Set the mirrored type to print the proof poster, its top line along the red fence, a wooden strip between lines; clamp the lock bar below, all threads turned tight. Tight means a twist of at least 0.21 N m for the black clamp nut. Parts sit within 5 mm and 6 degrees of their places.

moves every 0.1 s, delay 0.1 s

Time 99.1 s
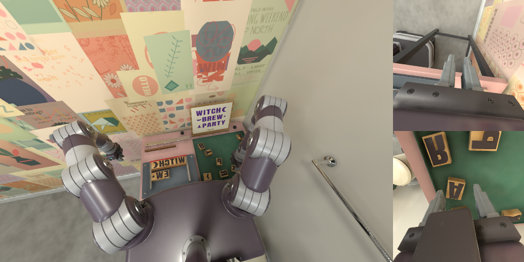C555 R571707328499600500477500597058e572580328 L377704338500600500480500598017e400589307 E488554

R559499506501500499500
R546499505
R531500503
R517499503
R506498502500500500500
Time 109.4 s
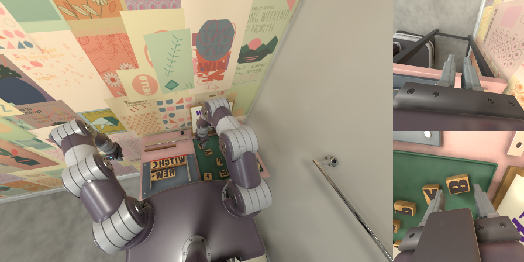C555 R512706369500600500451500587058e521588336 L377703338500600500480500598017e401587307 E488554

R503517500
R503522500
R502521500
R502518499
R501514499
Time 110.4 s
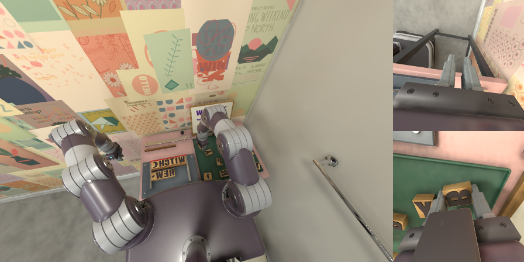C555 R513718369500600500451500587049e521599338 L377703338500600500480500598017e401587307 E488554

R501499500500500500490
R501499500500500500490
hold
hold
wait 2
R501488499
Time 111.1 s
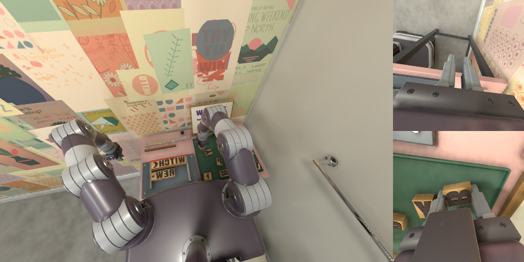C555 R513718369499600500451500587049e521599338 L377703338500600500480500598017e401587307 E488554

R499476497
R491469487500502500500
R481471475500504500500
R471481464500507500500
R465493456499508500500
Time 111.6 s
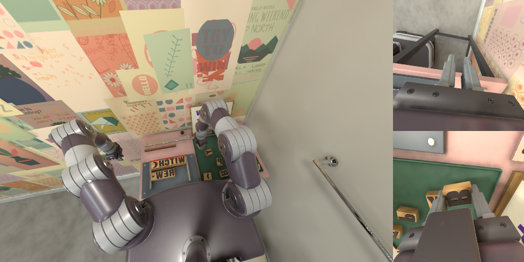C555 R507706362499600501455499589049e515585332 L377703338500600500480500598017e401587307 E488554

R462499452499508500500
R462500452499508500500 L501499500
R462500452499509501500
R463500452499509501500
R463499452499508501500
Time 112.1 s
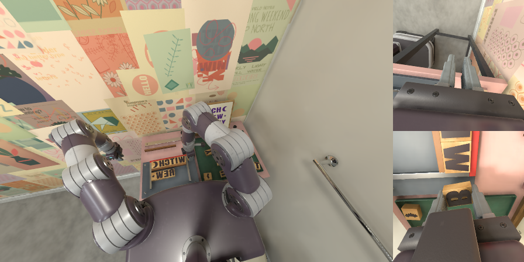C555 R489706341500600501467499595049e502582322 L377703338500600500480500598017e401587307 E488554

R465499454499508501500
R472500464500507501500
R482500475
R491500487499502500500
hold
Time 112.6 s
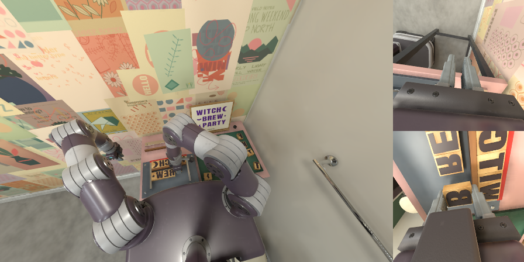C555 R473706322500600501479499598049e489582308 L377703339500600500480500598017e402587308 E488554

hold
hold
R501507499
R501515498
R502520498500499501500
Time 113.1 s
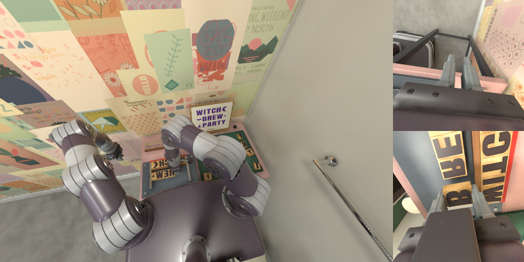C555 R472707320500600500480500598049e488583308 L377703339500600500480500598017e401587307 E488554

R501520499
R500515499
R498509499
hold
R500500499
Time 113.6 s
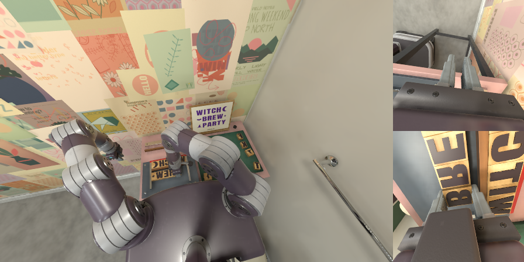C555 R472716320500600500479500598049e486591309 L377703339500600500480500598017e401587307 E488554

hold
R501499499
R501499499500500500510
R501499499500500500506
hold
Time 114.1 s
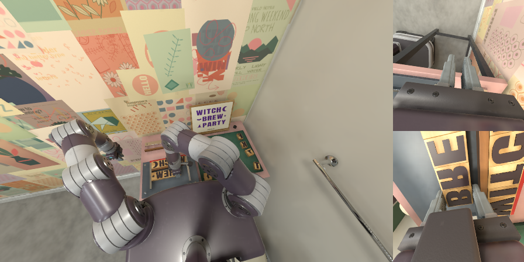C555 R471716320499600500479500598055e485592309 L377703339500600500480500598017e401587307 E488554

hold
R501497499
R501487499
R503476499500502500500
R513474498500512500500
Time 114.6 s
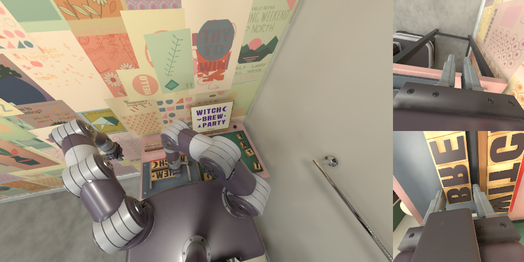C555 R471713320499600500479500598055e486590308 L377703339500600500480500598017e401587307 E488554

R524480496500523500500
R533489495500530500500
R537496494500534499503
R538499494500536499500
R538499494500536499500
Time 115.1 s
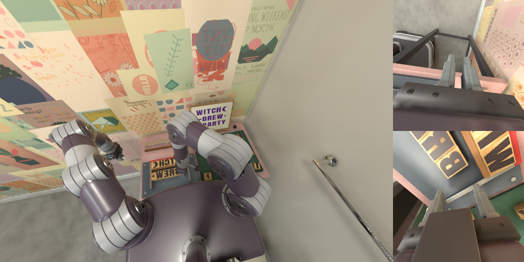C555 R485706318500600500527500596058e492580310 L377703339500600500480500598017e401587308 E488554

R538499494500535500500
R539500493500535500500
R539500493500536500500
R538500493500536499500
R538499494500535499500e521501515 Le500501499
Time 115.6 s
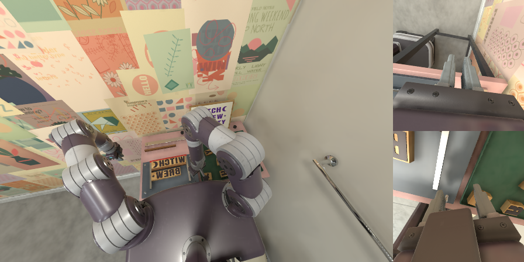C555 R505706315500600500580500560058e503579314 L377703339500600500480500598017e401587308 E488554

R537499494500534500500
R533500494500531500500
R527500495500525499500
R516500497500514499500
hold
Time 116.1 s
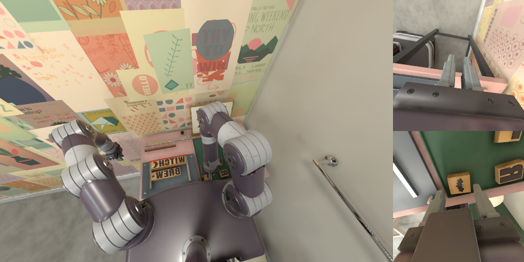C555 R521706312500600500600500509058e516580321 L377703339500600500480500598017e401588307 E488554

hold
hold
hold
R500507500
R500515500
